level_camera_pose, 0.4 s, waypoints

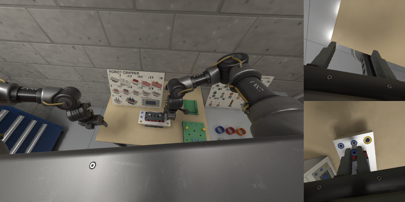R 120 677 275, 0 100 0, -8 0 -100, 11. L -333 643 198, 0 100 0, 100 0 6, 76. Base. Camera 794, 0 86 51, 100 0 0
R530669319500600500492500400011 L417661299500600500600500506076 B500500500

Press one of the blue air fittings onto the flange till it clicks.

R530670319500600500492500400000
